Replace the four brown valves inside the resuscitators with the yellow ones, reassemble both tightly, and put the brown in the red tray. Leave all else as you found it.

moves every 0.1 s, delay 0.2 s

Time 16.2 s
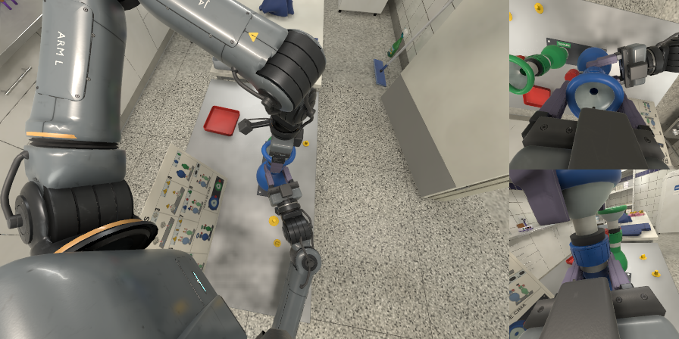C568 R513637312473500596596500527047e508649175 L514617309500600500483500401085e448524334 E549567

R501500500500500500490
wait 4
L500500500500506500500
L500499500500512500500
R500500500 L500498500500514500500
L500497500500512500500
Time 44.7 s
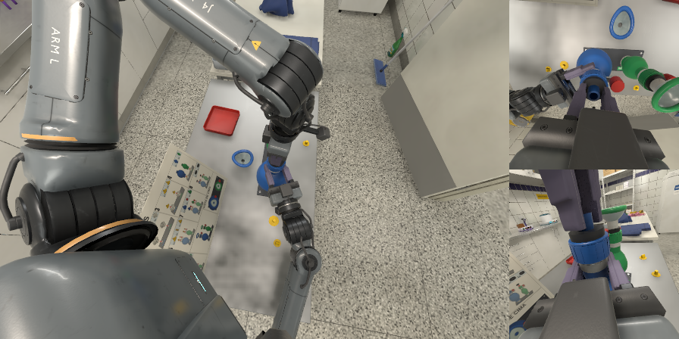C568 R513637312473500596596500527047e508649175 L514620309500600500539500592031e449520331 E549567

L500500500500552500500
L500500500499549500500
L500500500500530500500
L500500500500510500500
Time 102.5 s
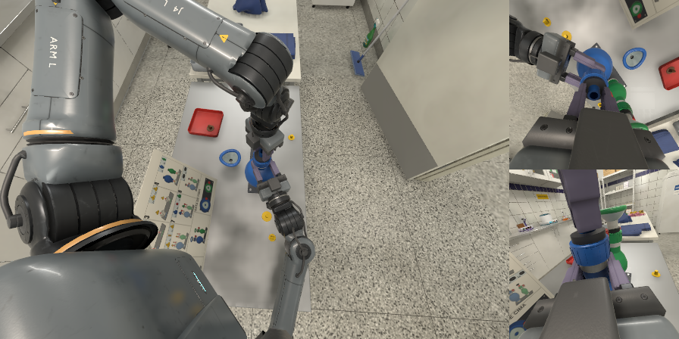C568 R502637316463500593593500537047e509649180 L503621313500600500431500572031e437529338 E549567

L500500500500448500500e501503501
L500500500500447500500
L500500500500447500500
L500500500500447500500e501494497
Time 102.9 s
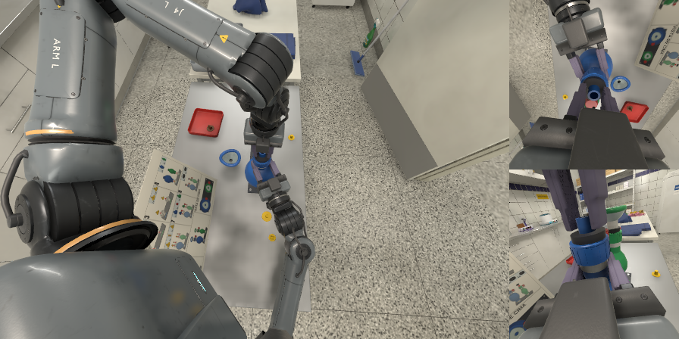C568 R502637316463500593593500537047e509649180 L503621313500600500400500490031e437531339 E549567

L501500500500447500500e501490496
L500500500500448500500
L500500500500447500500e501503501
L500500500500451500500
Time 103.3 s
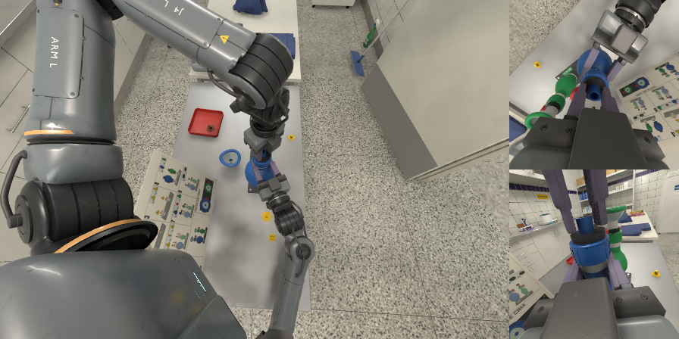C568 R502637316463500593593500537047e509649180 L503621313500600500438500422031e437530338 E549567

L500500500500470500500
L500500500500489500500
hold
L500500500500500500470
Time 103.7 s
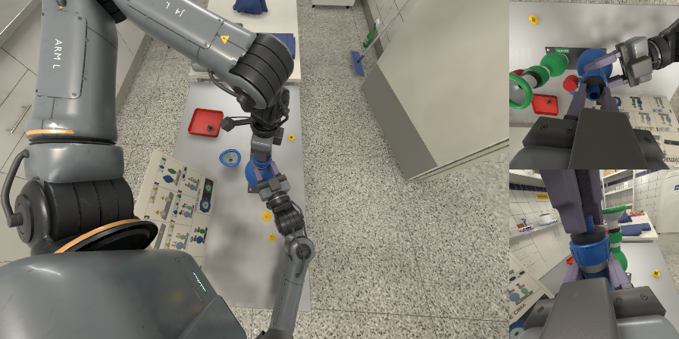C568 R502637316463500593593500537047e509649180 L503621313500600500480500402031e437531339 E549567

hold
hold
hold
hold
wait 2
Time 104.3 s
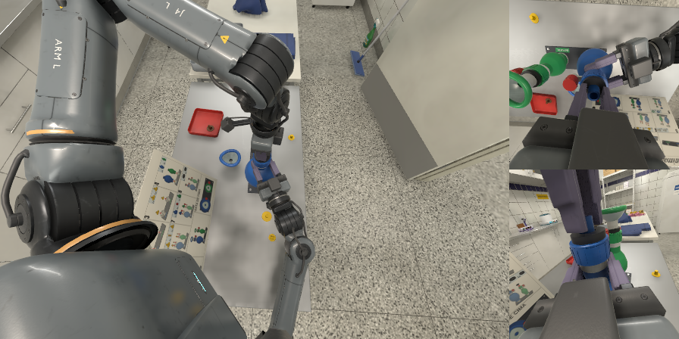C568 R502637316463500593593500537047e509649180 L503621313500600500481500402022e437531339 E549567

hold
L500500500500523500500e500497499
L500500500500545500500
L500500500500552500500e499495498
L501500500500552500500
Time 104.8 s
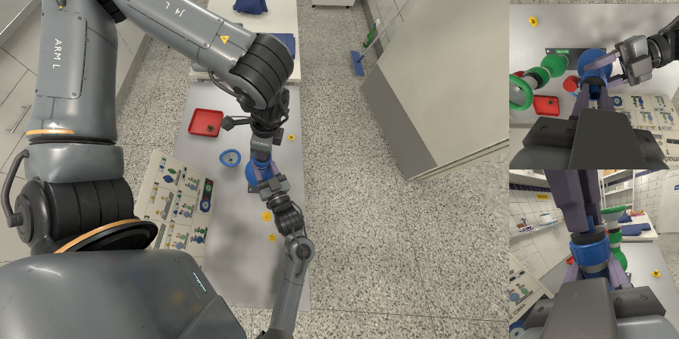C568 R502637316463500593593500537047e509649180 L503621313500600500467500405021e437531339 E549567

L501500500500553500500
L500500500500553500500e501495497
L500500500500553500500
L500500500500553500500
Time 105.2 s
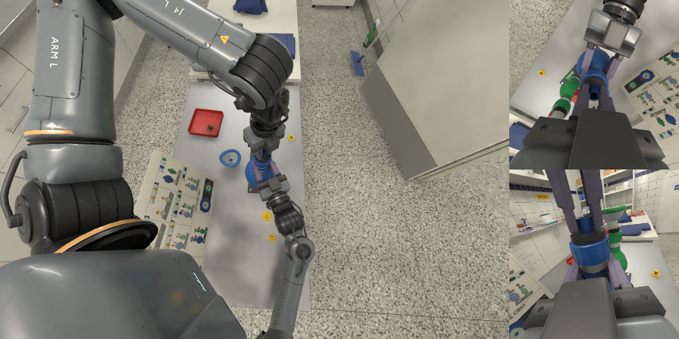C568 R502637316463500593593500537047e509649180 L503621313500600500410500457021e437529338 E549567

L500500500500552500500e501495497
L500500500500552500500
L500500500500553500500
L501500500500553500500e501494497
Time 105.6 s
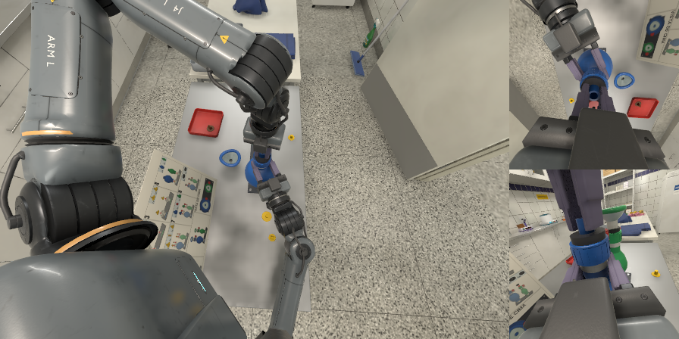C568 R502637316463500593593500537047e509649180 L503621313500600500406500535021e437527337 E549567

L501500501501553500500
L500500500501553500500
L500500500500553500500e500494497
L500500501500553500500
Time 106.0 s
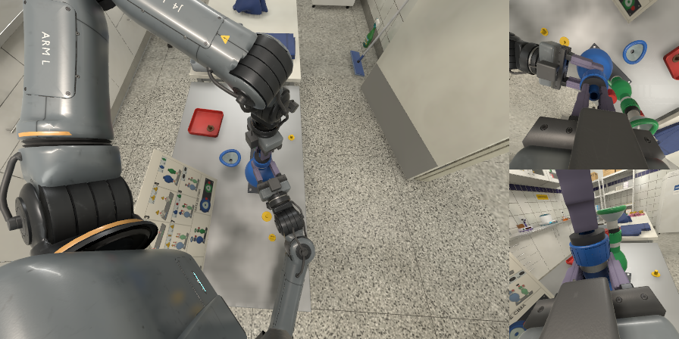C568 R502637316463499593593500537047e509649180 L503621313500600500460500592021e438525336 E549567

L501500501500553500500e500503502
L501500500500553500500
L501500500500552499500
L500500500500552499500
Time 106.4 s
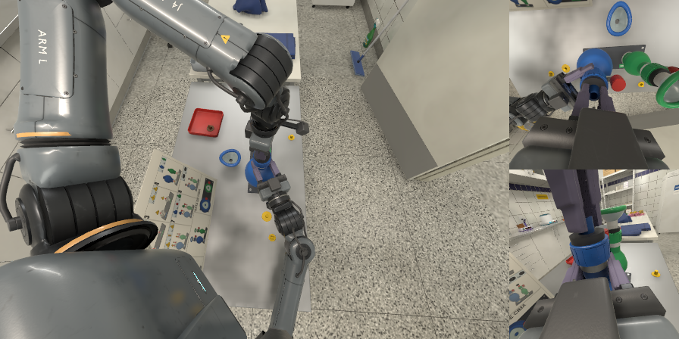C568 R502637316463500593593500537047e509649180 L503621313500600499539501592021e438524336 E549567

L500500500500553499500
L501500500500553500500e501494497
L500500500500554500500
L500500500500551500500
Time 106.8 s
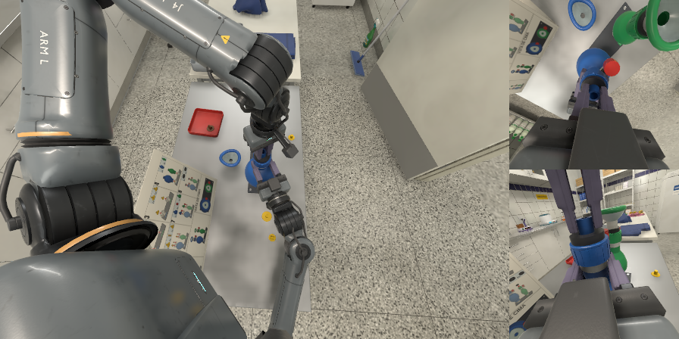C568 R502637316463500593593500537047e509649180 L503621313500600500593500537021e438524336 E549567

L500500500500531500500
L500500500500512500500
hold
hold
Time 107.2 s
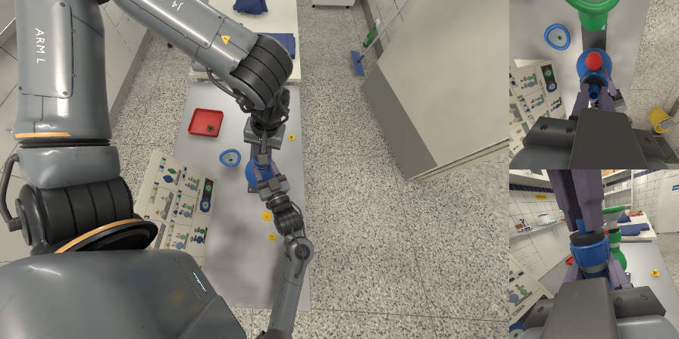C568 R502637316464500593593500536047e508649179 L503621313500600500596500472021e438522335 E549567

L500500500500501500513
hold
hold
hold
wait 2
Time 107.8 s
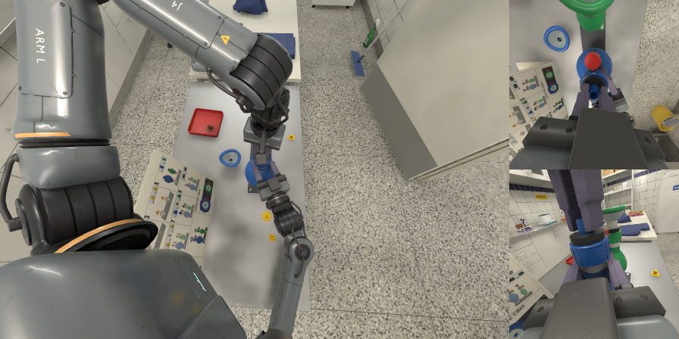C568 R502637316463500593593500537047e509649180 L503621313500600500596500471033e438522335 E549567

L500498500500500500540
L500490500500500500540e497493496
L500481500500498500540e493489494
L497476501500487500532e488490495
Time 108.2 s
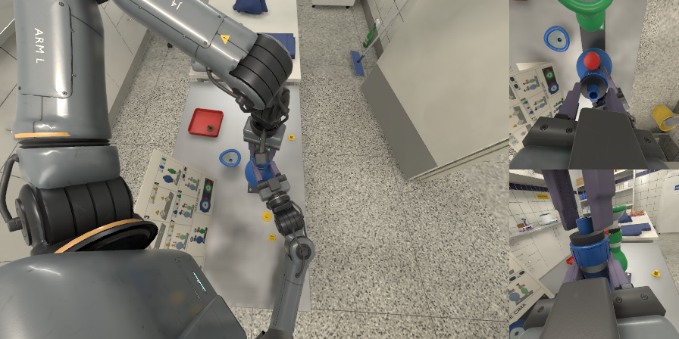C568 R502637316462500593593500538047e509649180 L503620313500600500595500470055e438522334 E549567

L492476502500474500500e484494496
L484485502500465500500e479501500
L477496503500461500500e475508503
L474505504500456500500e474513505
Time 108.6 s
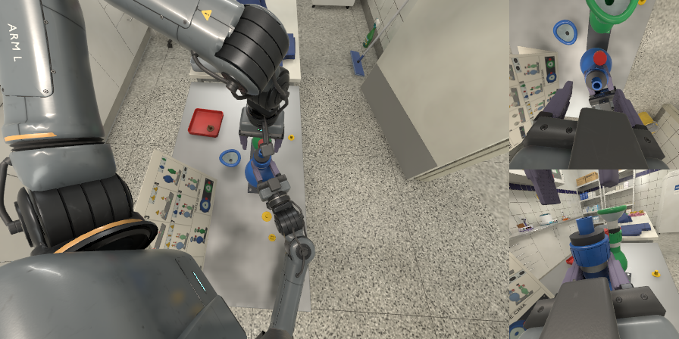C568 R502637316463500593593500537047e509649180 L501611314500600500600500497085e433519332 E549567

L473511504500452500500e475516506
L475515504500450500500e477518506
L478517505500450500500e481518505
L481518507500450501500e483518505
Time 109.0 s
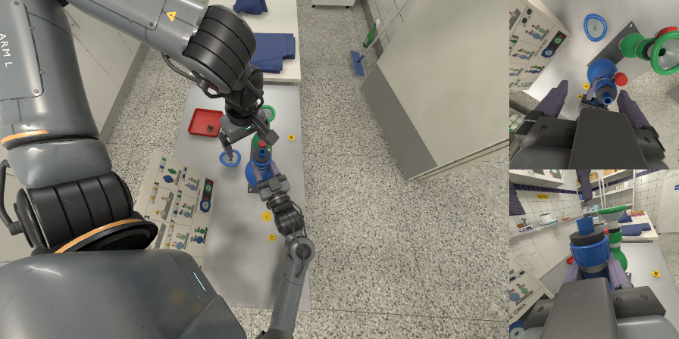C568 R502637316463500593593500537047e509649180 L489614315500600500579500561094e421524334 E549567

L484519508500450500500e486518504
L486520509500449500500e487518504
L487520509500449500500e488519504
L489520510500450500500e490518503
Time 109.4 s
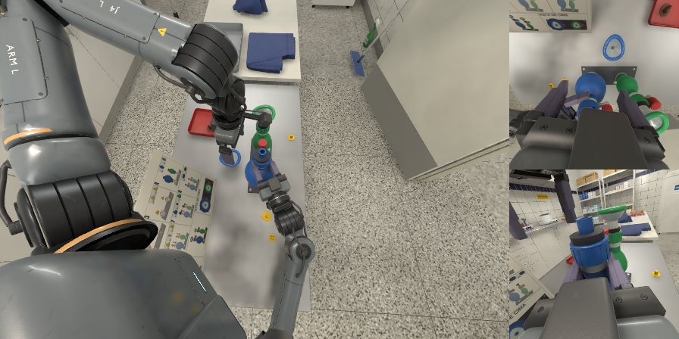C568 R502637316463500593593500537047e509649180 L481622318500600500514500599094e413532336 E549567

L491521510500450500500e492514502
L492521510500449500500
L493521511501449500500
L494522511501450500500e494521504
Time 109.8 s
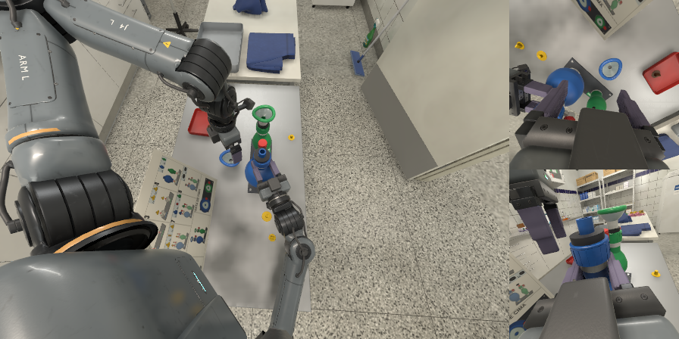C568 R502637316463500593593500537047e509649180 L476631323500600499441501581094e409539338 E549567

L495522512500450500500
L496522512500449500500
L496523512500450500500e497518502
L496524511500450500500
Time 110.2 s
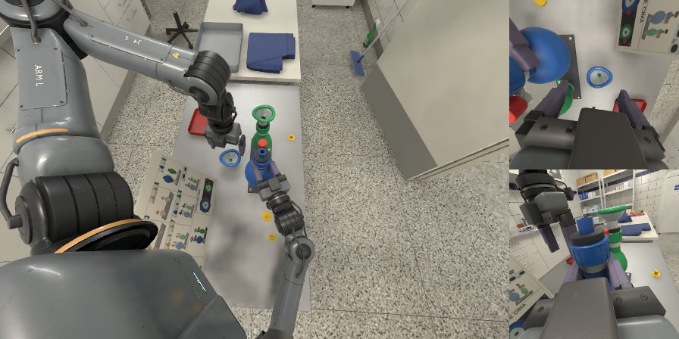C568 R502637316463500593593500537047e509649180 L474642328500600500400500507094e406549339 E549567

L495525511500449500500e497518501
L496526511501450500500e499517501
L496527511501450500500e500517501
L496529510500450500500
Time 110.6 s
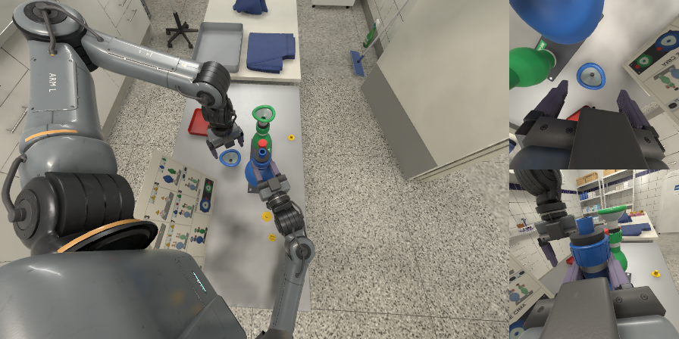C568 R502637316463500593593500537047e509649180 L472652333500600500418500443094e405555340 E549567

L497531509500453499500
Re500499500 L498531506500463500500e503515502
L499527503500473500500
L499519500500486500500
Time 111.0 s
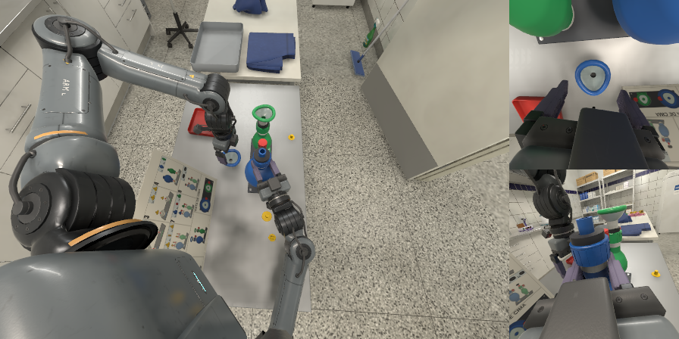C568 R502637316463500593593500537047e509649180 L470665337500600500476500403094e405561341 E549567

L500511500
L500505500
hold
hold
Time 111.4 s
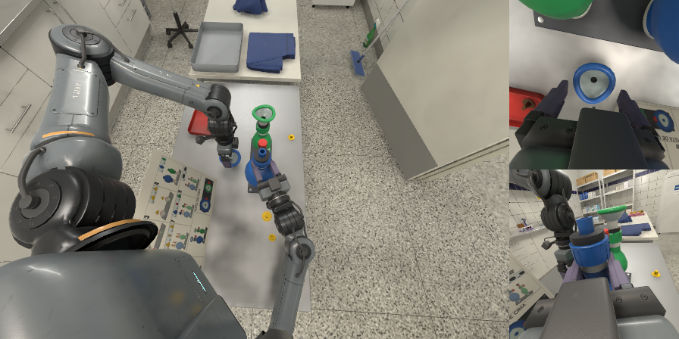C568 R502637316463500593593500537047e509649180 L470672337500600500494500400094e407566342 E549567

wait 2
L500513500500499500500e502508500
L500525500500498500500e506514501
L500525499e507511502
L500517500e506504502
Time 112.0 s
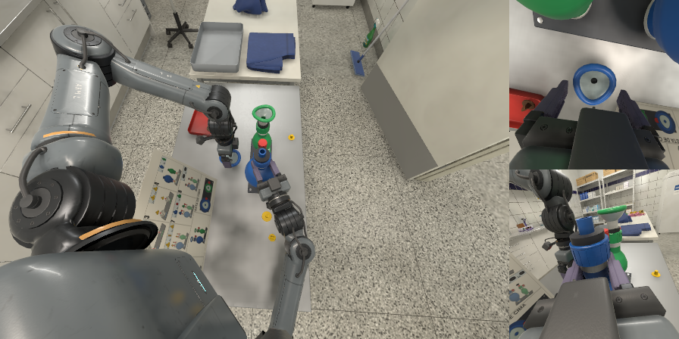C568 R502637316463500593593500537047e509649180 L470674337500600500494500400094e407567342 E549567

L500511501e503504501
L500508500e502504500
Le500502500
hold
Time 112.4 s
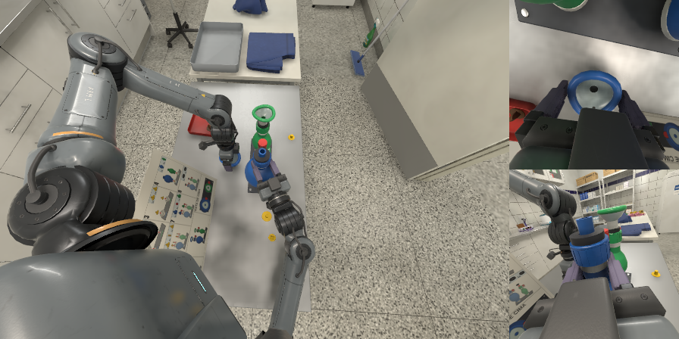C568 R502637316463500593593500537047e509649180 L470683337500600500495500400094e411571342 E549567

hold
L500500501500500500460
L500500500500500500460
L500500500500500500460
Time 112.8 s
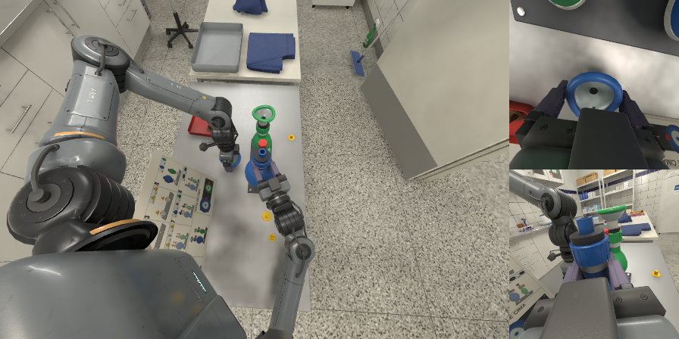C568 R502637316463500593593500537047e509649180 L470684337500600500495500400094e411571342 E549567

L500500500500500500460
L500500500500500500490
L500500500500500500490
L500500500500500500490
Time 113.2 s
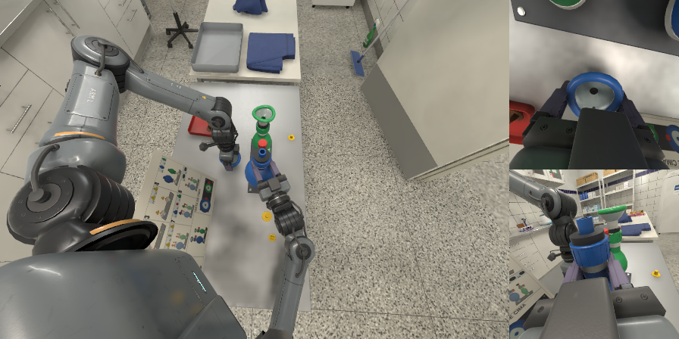C568 R502637316463500593593500537047e509649180 L470684337500600500495500400084e410571342 E549567

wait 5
L500491500
L501480500
L502468499
L504458497
L509449494500500500500e494484499
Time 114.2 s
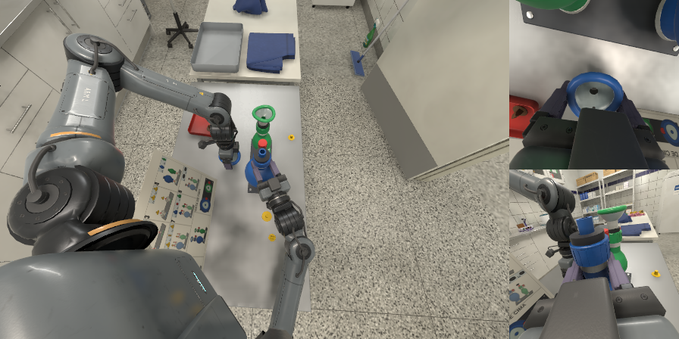C568 R502637316463500593593500537047e509649180 L470678337500600500495500400084e409570342 E549567

Re500498500 L513444491e501481500
L516442488e506480502
L517441487e513474502
L518441486e515463502
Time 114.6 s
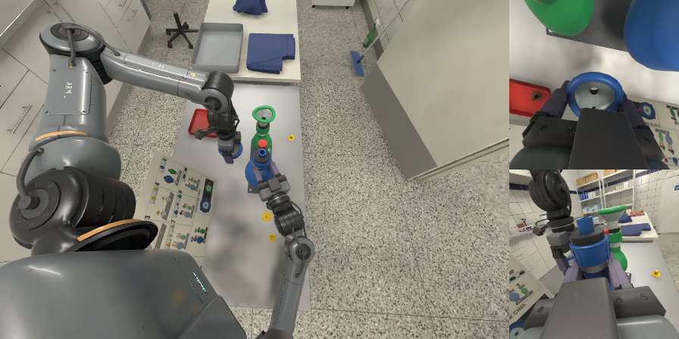C568 R502638316463500593593500537047e509649180 L475656334501600500495500400084e406564341 E549567

L519441486500501501500e518453499
L520443485e520447494
L521443484e520446489
L523444482e520449486
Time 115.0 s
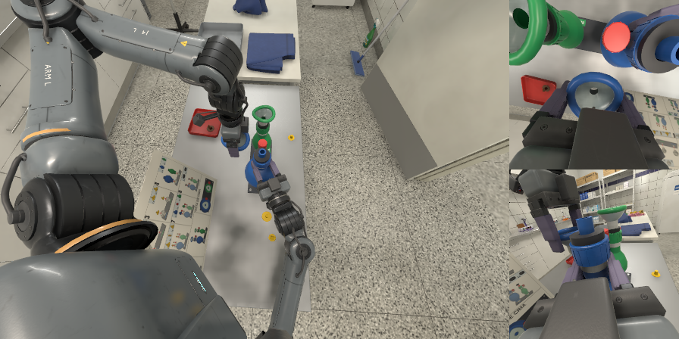C568 R502637316463500593593500537047e509649180 L482630328500600501494501400084e411549341 E549567

L526447481e522449482
L529456480e525457482
L529467480e526470486
L524484482e523483492
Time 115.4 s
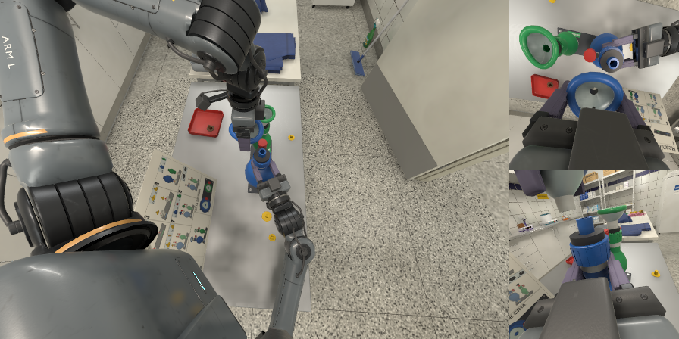C568 R502637316463500593593500537047e509649180 L493606320500600501494501400084e420526335 E549567

L518501487
L511515493
L505521497
L501518499
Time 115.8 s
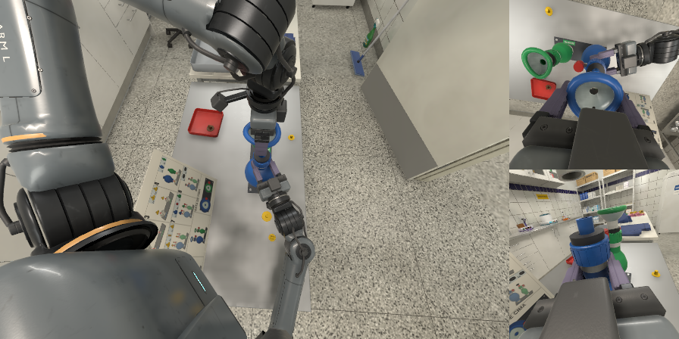C568 R502637316463500593593500537047e509649180 L502602314499600500494500400084e431517331 E549567

L500511500
L500505500
hold
L500500500500501500500
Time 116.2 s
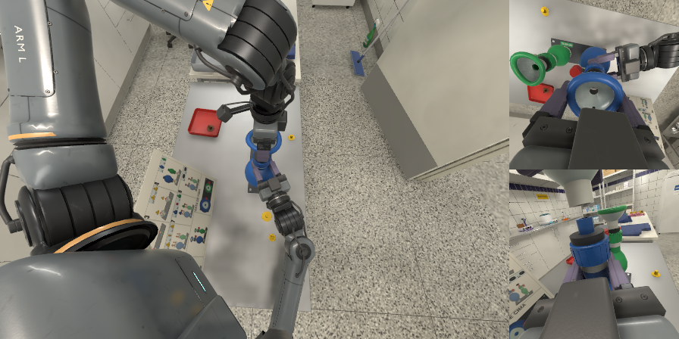C568 R502637316463500593593500537047e509649180 L503609313500600500494500400084e434520333 E549567

hold
hold
L500504500
L500508500500499500500
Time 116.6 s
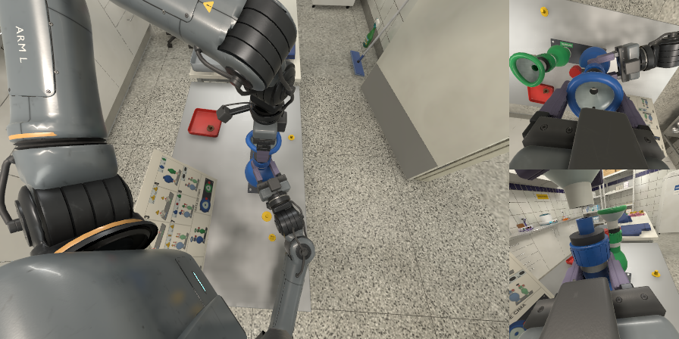C568 R502637316463500593593500537047e509649180 L503609313500600500494500400084e434520333 E549567

L500510500
L500511500
L500511500e502502501
L500511500e502502501
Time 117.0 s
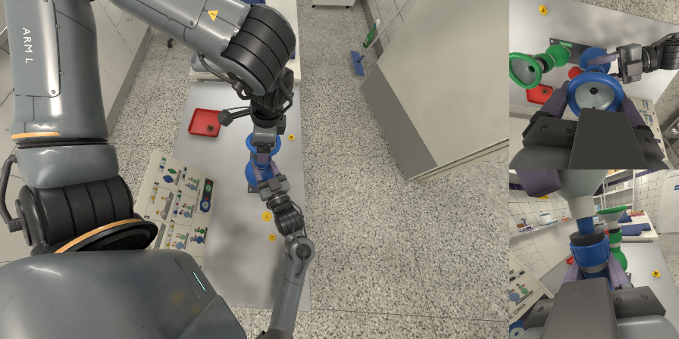C568 R502637316463500593593500537047e509649180 L503612313500600500494500400084e435522334 E549567

L500510500e502503502
L501509500
L500508501
L499510500
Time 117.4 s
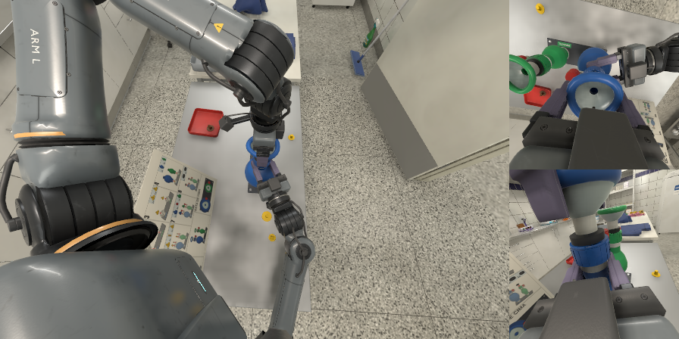C568 R502637316463500593593500537047e509649180 L503616313500600500494500400084e436523335 E549567

hold
hold
L498505499
L498501499500500501500
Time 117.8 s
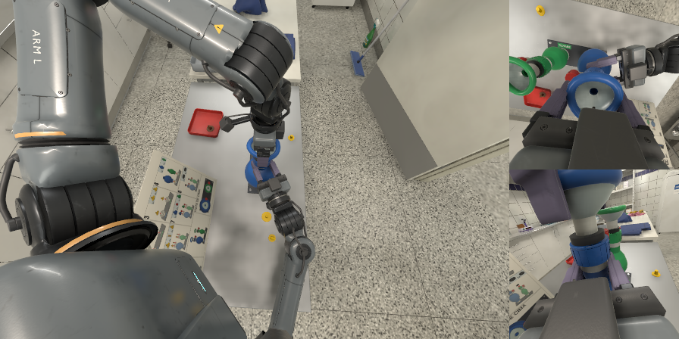C568 R502637316463500593593501537047e509649180 L503617313501600500494500400084e436524335 E549567

L498498500
L499495500
hold
L501496501
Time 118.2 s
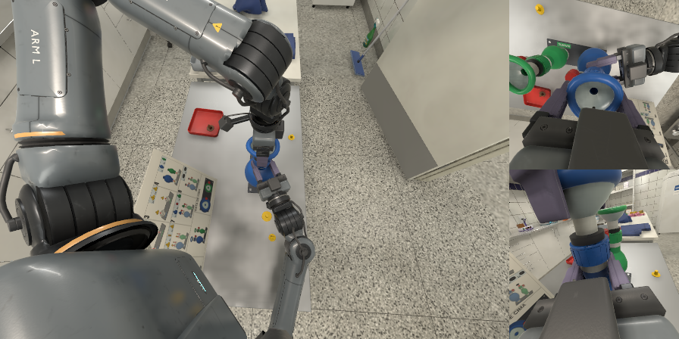C568 R502637316463500593593500537047e509649180 L503616313500600500494500400084e436523335 E549567

hold
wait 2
L501499500
L501501500500500500510
L500501500
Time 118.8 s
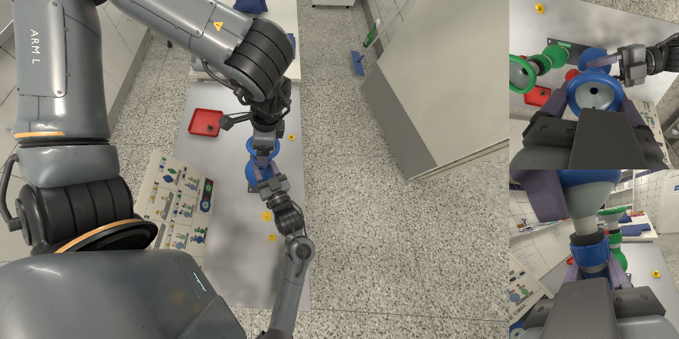C568 R502636316463499593593500537047e509649180 L503616313500600500494500400084e436523335 E549567

hold
hold
L500499500
L500493500
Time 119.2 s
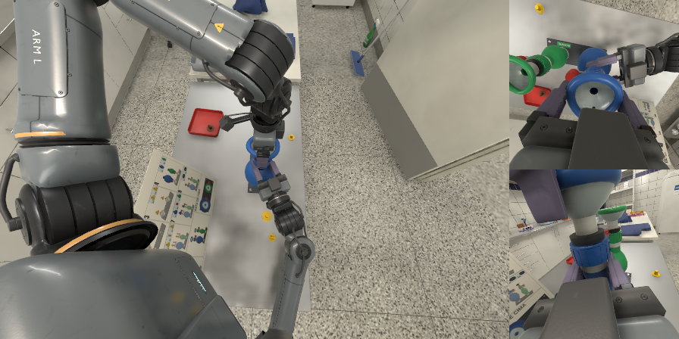C568 R502637316463500593593500537047e509649180 L503616313500600500494500400094e436523335 E549567

L500486500
L500477500
L500469500e492485491
L500466500e492483489
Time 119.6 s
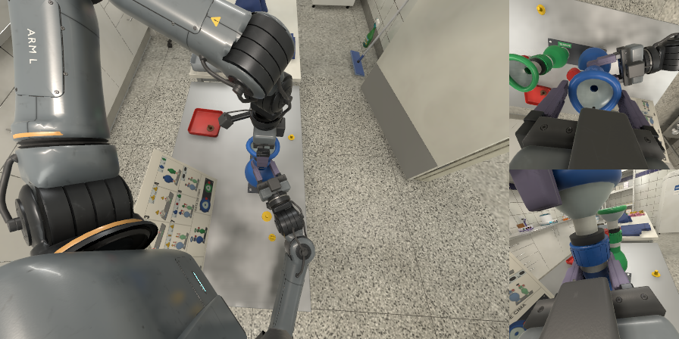C568 R502637316463500593593500537047e509649180 L503613313500600500494500400094e435522335 E549567

L500467501e493485490
L500474500e494484489
L500482500e495484488
L500490500e498490492
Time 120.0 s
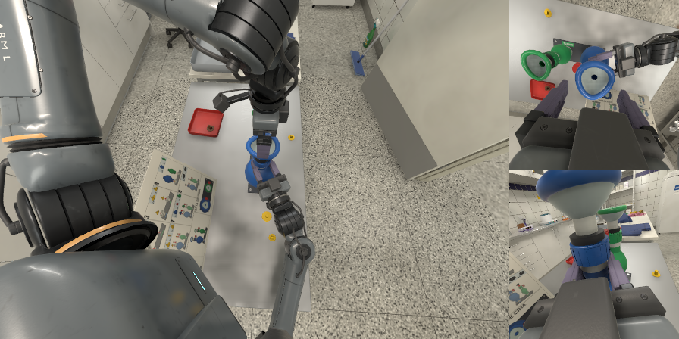C568 R502637316463500593593500537047e509649180 L503599313500600500494500400094e432516330 E549567

hold
hold
hold
R502499494503500501500
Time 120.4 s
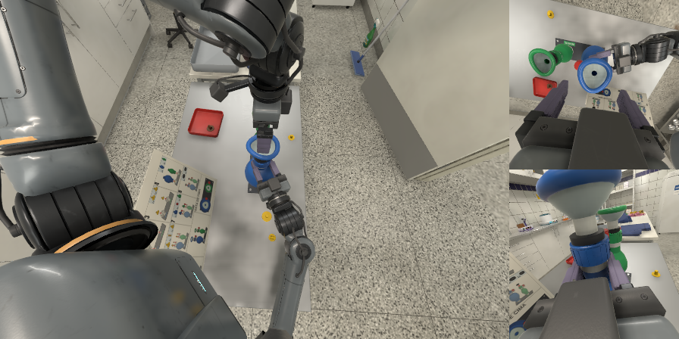C568 R502637316463500593593500537047e509649180 L503594313500600500494500400094e430512327 E549567

R504499489506500502500
R506499485508500503500
R507500485508500503500
R506500486508500503500
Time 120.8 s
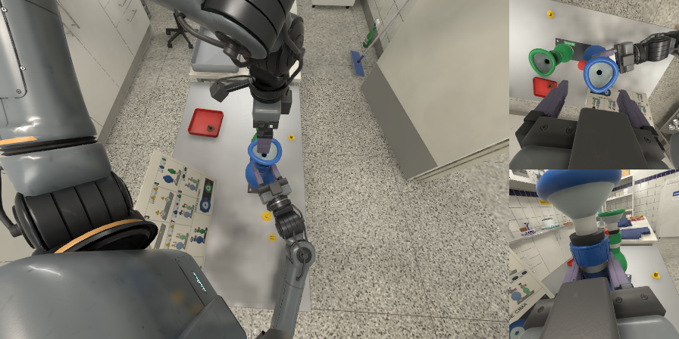C568 R503637313463493592593500537047e509649177 L503594313500600500494500400094e430512327 E549567

R505501487507500503500
R505502488505500502500
R504503491504500501500
R503503493503500501500
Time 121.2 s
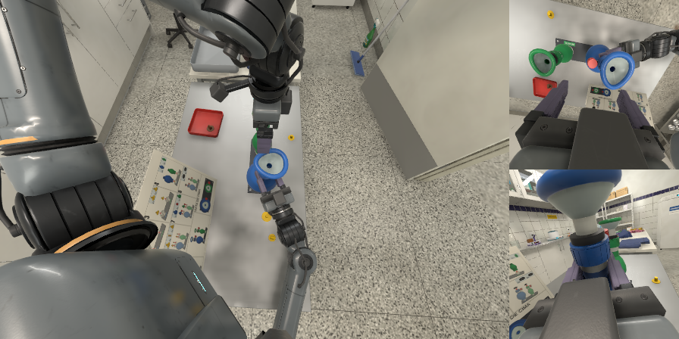C568 R505636307463480591593500537047e509650172 L503594313500600500494500400094e430512327 E549567

R502503494502500500500
R502503495502500500500
R502503495
R502503496501500500500
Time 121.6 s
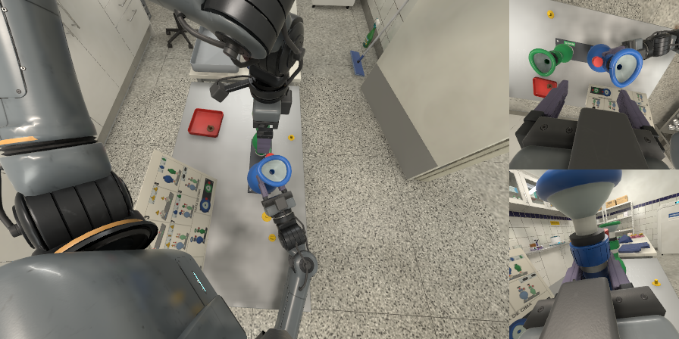C568 R507636304464473589593500538047e509650170 L503594313500600500494500400094e430512327 E549567

R501502497
hold
hold
R500500501
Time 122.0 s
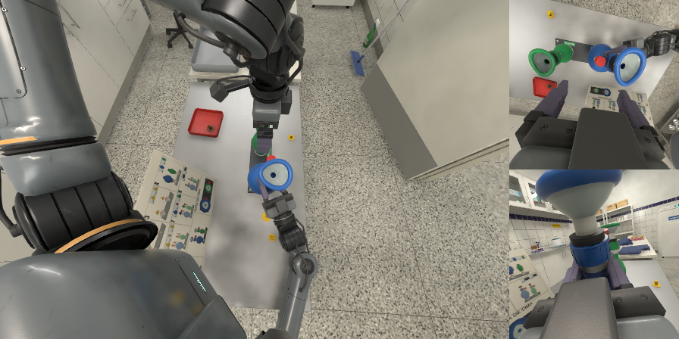C568 R507636303464471589593500538047e509650169 L503594313500600500494500400094e430512327 E549567

R499499503498500499500
R496497510494500497500
R493496518491500496500
R492496521489500496500
R492496520489500496500
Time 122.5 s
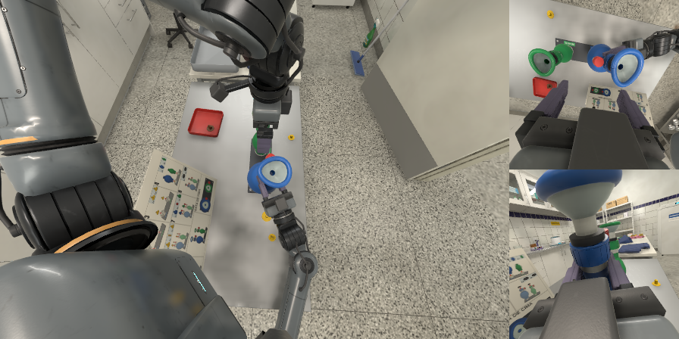C568 R506636306463478590593500538047e509650172 L503594313500600500494500400094e430512327 E549567

R493496518490500495500
R493496516491500496500
R497493510494500498500
R499490504
